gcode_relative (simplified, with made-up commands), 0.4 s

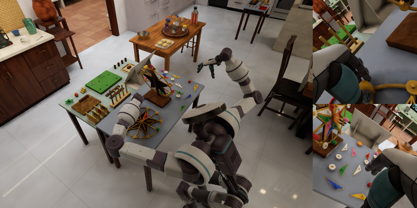R 441 -626 1090, 0 0 -100, 100 0 0, 119, tips 21 -14 152, 30 130 154, 6 130 155. L 840 -122 837, 5 -2 -100, -91 42 -5, 17, tips 21 -37 152, 33 -75 154, 8 -75 154. Base. Camera -61 690 2085, 44 -54 -71, -79 -62 -2

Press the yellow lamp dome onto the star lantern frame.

T2 G91 G1 X0.5 Y0.2 Z-9.0 A0.0 B0.0 C0.0 S2.6
